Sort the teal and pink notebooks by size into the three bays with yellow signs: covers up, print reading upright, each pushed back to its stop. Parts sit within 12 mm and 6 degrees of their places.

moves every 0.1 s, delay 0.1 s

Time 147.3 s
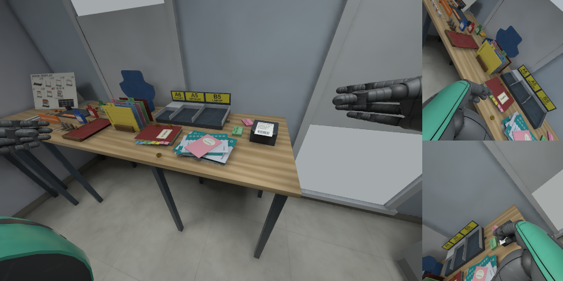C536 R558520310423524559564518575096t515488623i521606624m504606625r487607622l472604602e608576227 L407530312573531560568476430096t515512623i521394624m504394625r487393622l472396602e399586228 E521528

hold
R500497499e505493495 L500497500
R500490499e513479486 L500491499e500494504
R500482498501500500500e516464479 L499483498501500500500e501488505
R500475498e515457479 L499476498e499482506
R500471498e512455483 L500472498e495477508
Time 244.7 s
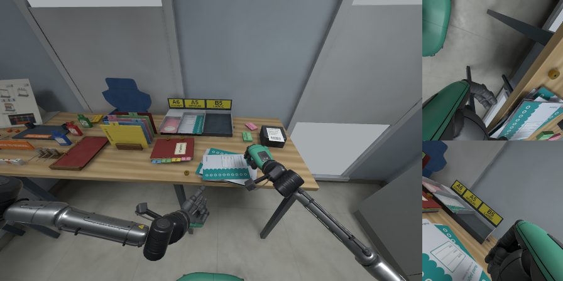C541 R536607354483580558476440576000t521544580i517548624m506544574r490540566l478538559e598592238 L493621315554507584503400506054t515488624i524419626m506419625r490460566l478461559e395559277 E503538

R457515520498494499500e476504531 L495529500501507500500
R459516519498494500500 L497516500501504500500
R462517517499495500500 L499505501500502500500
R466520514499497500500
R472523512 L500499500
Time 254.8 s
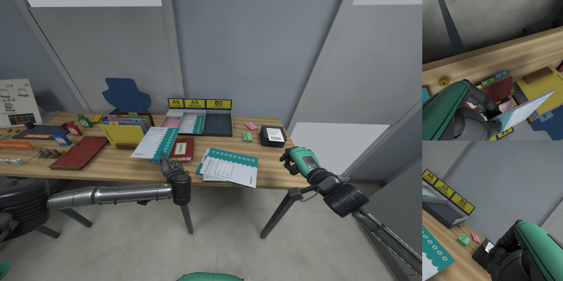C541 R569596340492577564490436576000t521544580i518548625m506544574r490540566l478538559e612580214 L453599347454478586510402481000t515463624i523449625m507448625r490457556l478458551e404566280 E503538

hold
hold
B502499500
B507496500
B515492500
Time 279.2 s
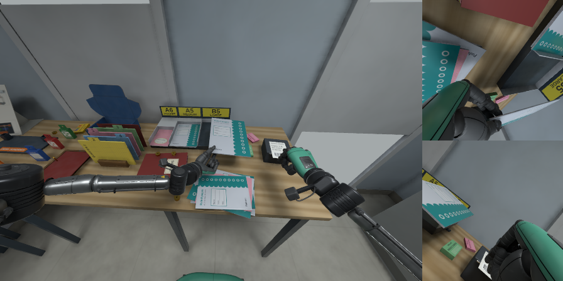C541 R567597340492577563490436576000t521544580i517548624m506544574r490540566l478538559e613581213 L503600356554476581487403480000t515461624i523447626m507445624r490457556l478458551e405559282 E503538

B529533500
B524526500
B518520500
B511512501
hold
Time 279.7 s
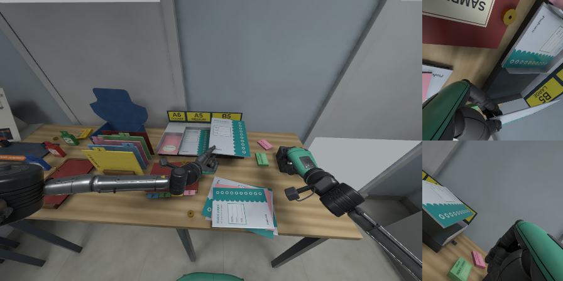C541 R567597340492577563490436576000t521544580i517548624m506544574r490540566l478538559e612581214 L504600356554476581487403480000t515461624i523447626m507445624r490457556l478458551e404559283 E503538

hold
hold
hold
hold
hold
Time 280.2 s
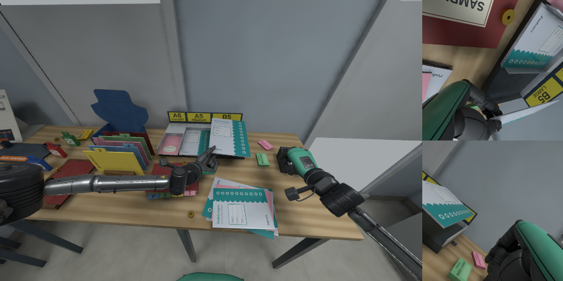C541 R567597341492577564490436576000t521544580i517548624m506544574r490540566l478538559e610581215 L503600356554476581487403479000t515461624i523447626m507445624r490457556l478458551e403559285 E503538

hold
hold
hold
L501498503498499501500
L501498508495498502500
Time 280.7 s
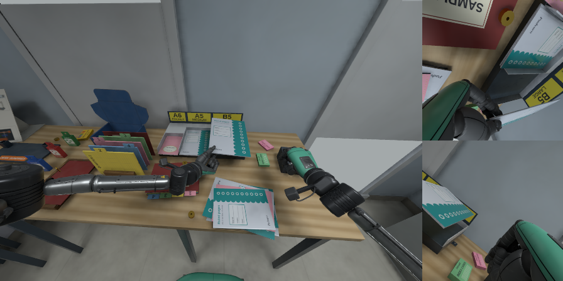C541 R567597341492577564490436576000t521544580i517548624m506544574r490540566l478538559e611581215 L503600356554476581487403480000t515461624i523447626m507445624r490457556l478458551e403559284 E503538

L501496516491498503500
L502496520487497504500
L503498520487497505500t504477490m499506497
L502504517489498505500
L501510513492499504500
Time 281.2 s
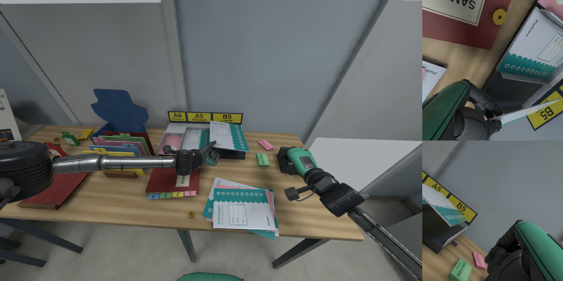C541 R567597341492577564490436576000t521544580i517548624m506544574r490540566l478538559e611581215 L504600365551495586495400498000t515461624i523447626m506445624r490457556l478458551e408550291 E503538

L500513510494501504500
L500510505497503503500
L499503502499505501500
L499500500500507500500
L499499500500507499500
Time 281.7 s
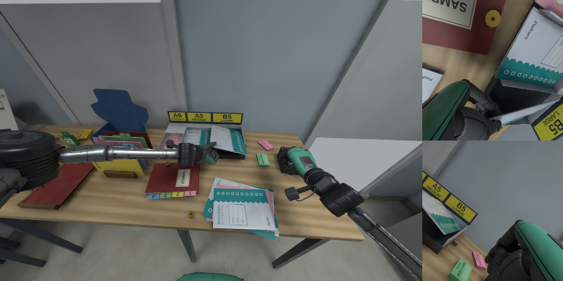C541 R567597341492577563490436576000t521544580i517548624m506544574r490540566l478538559e611581215 L504604368555504584500400505000t515460624i523447626m506445624r490457556l478458551e411546294 E503538

L499500500500507500500
L499500501500506500500
L499505501498503497500
L500510500495500495500
L501513499493499494500
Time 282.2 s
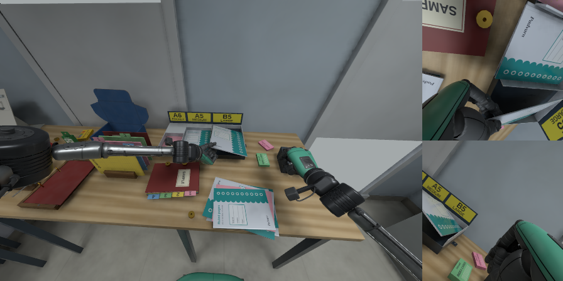C541 R567597341492577564490436576000t521544580i517548624m506544574r490540566l478538559e611581215 L504606368562505578498400508000t514460624i523447626m506445624r490457556l478458551e410544294 E503538

L501513499492498494500
L500514499492498495500
L500514500492498496500
L501513500494495499500
L501513499496492503500
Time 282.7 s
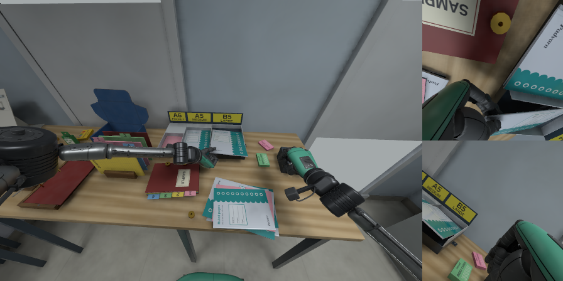C541 R567597341492577564490436576000t521544580i517548624m506544574r490540566l478538559e611581215 L504614369558511581489403522000t514460624i523447626m506444625r490457556l478458551e412545295 E503538

L502514498496491506500
L502512499497491506500
L502510499498492505500t506478490m499507497
L500507499498494503500
L500503500499497502500
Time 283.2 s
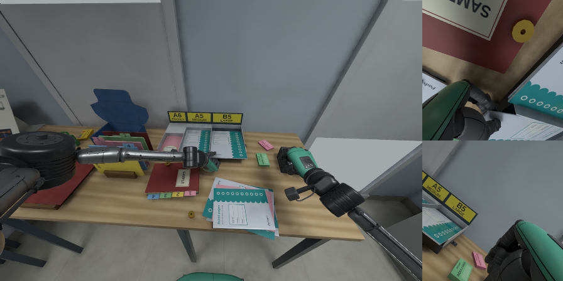C541 R567597341492577564490436576000t521544580i517548624m506544574r490540566l478538559e611581215 L504620368546520587494403525000t514459624i524447626m506444625r490457556l478458551e417549297 E503538

hold
hold
L499500499500499500500t505480492i497514495m500508497
hold
hold
